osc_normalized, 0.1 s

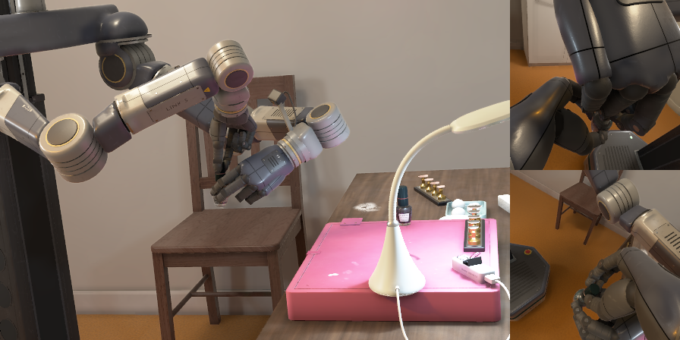R 462 35 904, -24 -10 -97, -41 91 0, 11, tips 15 34 124, 24 59 125, 7 61 125, -10 43 56, -22 41 51. L 466 34 851, -82 -13 -56, -15 99 0, 22, tips 14 -26 124, 24 -64 125, 6 -62 125, -10 -43 56, -22 -42 51. Camera 1463 -1200 1226, -58 78 -21, 81 58 -10

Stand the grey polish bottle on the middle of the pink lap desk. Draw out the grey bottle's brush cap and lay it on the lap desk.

[0.000, 0.000, 0.000, 0.000, 0.000, 0.000, 1.00, -0.002, -0.006, 0.000, 0.000, 0.000, 0.000, 0.000, 0.000, 0.000, 0.000, 0.000, 0.000, 0.000, 0.000, 0.000, 0.003, -0.001, 0.001, -0.005, -0.010, -0.008, 0.85, 0.000, 0.000, 0.000, 0.000, 0.000, 0.000, 0.000, 0.000, 0.000, 0.000, 0.000, 0.000, 0.000, 0.000, 0.000]
